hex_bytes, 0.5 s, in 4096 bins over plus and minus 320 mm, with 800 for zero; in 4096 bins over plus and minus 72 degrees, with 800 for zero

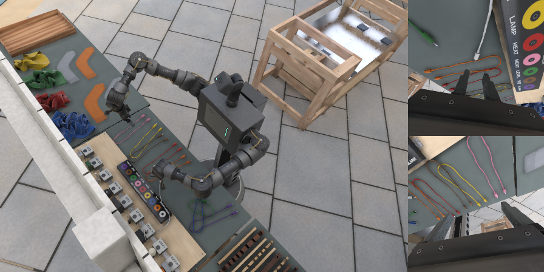R -324 1501 1117, 30 94 17, -49 0 87, 110. L -114 1640 808, -6 92 38, -100 -5 -5, 30. Base. Camera 1745, 8 83 56, 100 -9 0

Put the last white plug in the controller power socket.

8008008008008008000008467F78E480E7AF79CB90800800800
